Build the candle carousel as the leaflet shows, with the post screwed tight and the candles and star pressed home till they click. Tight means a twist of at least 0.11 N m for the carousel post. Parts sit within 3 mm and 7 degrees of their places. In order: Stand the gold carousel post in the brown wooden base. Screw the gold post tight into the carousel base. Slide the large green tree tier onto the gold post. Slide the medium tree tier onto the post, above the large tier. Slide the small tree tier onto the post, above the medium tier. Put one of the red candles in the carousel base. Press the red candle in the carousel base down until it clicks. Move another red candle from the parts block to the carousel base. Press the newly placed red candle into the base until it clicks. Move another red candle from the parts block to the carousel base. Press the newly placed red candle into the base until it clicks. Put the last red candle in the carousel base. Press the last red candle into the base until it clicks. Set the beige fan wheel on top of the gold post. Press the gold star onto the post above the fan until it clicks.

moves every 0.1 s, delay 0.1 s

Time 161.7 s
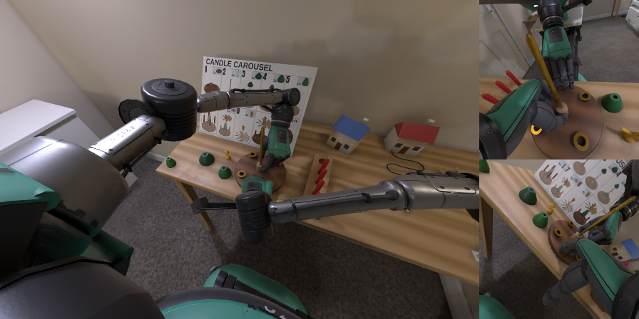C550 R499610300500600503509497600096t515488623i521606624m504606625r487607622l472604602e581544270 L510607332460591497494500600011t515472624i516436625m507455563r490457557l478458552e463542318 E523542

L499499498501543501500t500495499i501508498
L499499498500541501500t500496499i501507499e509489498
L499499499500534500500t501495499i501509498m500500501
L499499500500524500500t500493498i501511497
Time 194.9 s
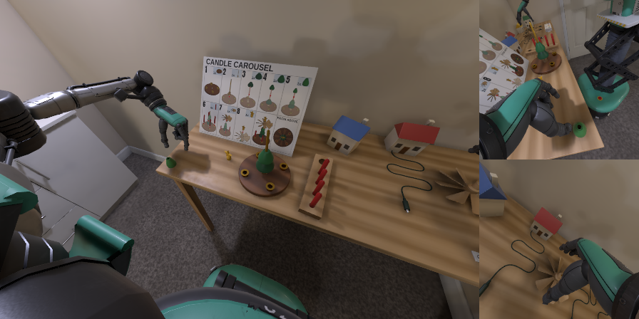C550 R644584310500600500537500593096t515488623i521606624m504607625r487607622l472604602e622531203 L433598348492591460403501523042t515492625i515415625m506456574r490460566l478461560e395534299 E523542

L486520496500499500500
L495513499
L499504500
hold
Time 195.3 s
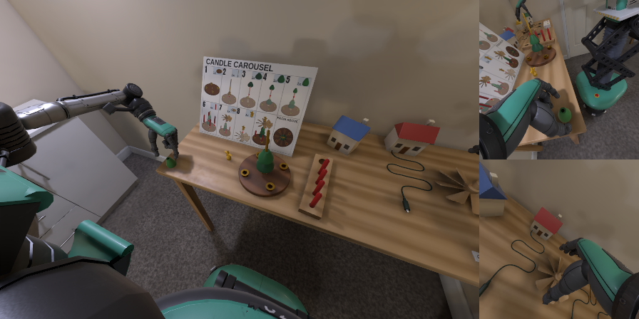C550 R644585309500600500537500593096t515488623i521606624m504607625r487607622l472604602e622531203 L425605345493591460402501521042t515492625i515415625m506456574r490460566l478461560e393536296 E523542

hold
L501506500t500498500i500502500
L501512500t500493500i500505500
L501514499499501501500t500490500
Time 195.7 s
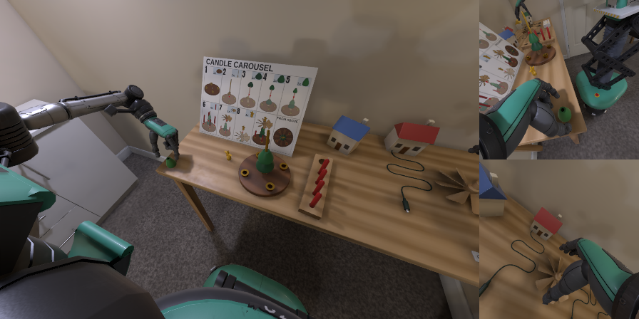C550 R644584310500600500537500593096t515488623i521606624m504607625r487607622l472604602e622531203 L425607345492591460402501521040t515491625i515416625m506456574r490460566l478461560e393536297 E523542

L501512499t500497500i500505500
L500511500t500498500i500505500
L500510500t500502500i500501500e503500502
L500509500t500496499i501504499m500500499r500500499l501500499e503500502
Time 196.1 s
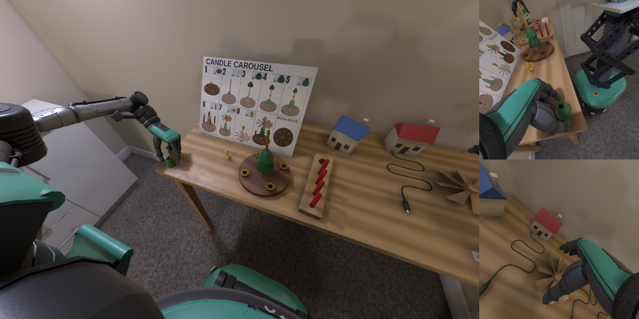C550 R644585310500600500537500593096t515488623i521606624m504607625r487607622l472604602e622531203 L425612345491591459402500522031t515485625i515423626m506456574r490460566l478461560e395538298 E523542

L500508500t500499500i500501500m499500500r500501500l501500500e503501503
L500505500t500498500i500503500r500501500
Lt500493499i500507499m500500499r500500499l500500499
Lt500488498i501513498m501500497r500500497l500500497
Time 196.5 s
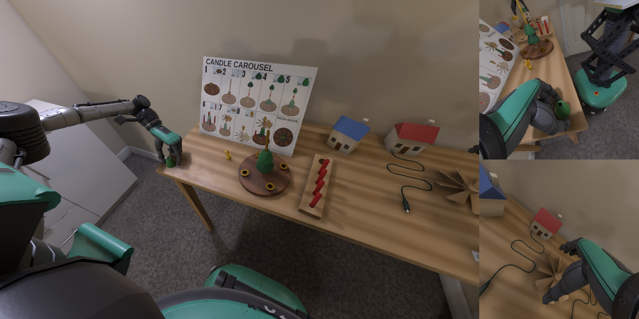C550 R644584310500600500537500593096t515488623i521606624m504607625r487607622l472604602e622531203 L425615345491591460402500522028t516484624i515425625m506456574r490460566l479461560e396538300 E523542

Lt499499500i500498500m500500501r500499500l500500501
Lt499502501i500497501m500500502l500500501
Lt499498500i500501500m500500502
Lt499493499i500509499m500500497r500500498l500499498
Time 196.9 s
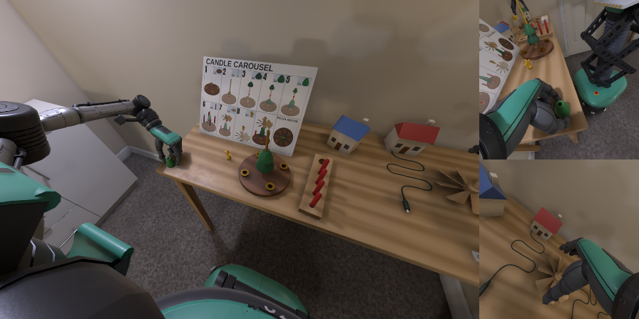C550 R644584310500600500537500593096t515488623i521606624m504607625r487607622l472604602e622531203 L425615345491591460402500522022t516479624i515427625m506457574r490460565l479461559e396538300 E523542

Lt500488498i501513498r500500497l501500497
Li501511498m500500497l501499497
Lt499487498i501511498m500500497r500500497l501499498
L500500499m500500497r500500497l501500498
